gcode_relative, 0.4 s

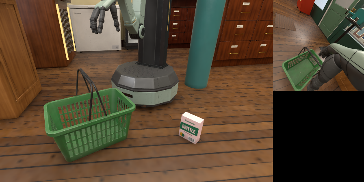R 477 58 599, 1 6 -100, 100 -4 0, 115, tips 19 -13 148, 27 125 149, 5 126 150, -16 126 145. Camera 1101 649 656, -75 -50 -44, -56 83 0

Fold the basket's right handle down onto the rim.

G91 G1 X22.3 Y-43.5 Z-42.7 A11.4 B-0.5 C-9.2 S115.2
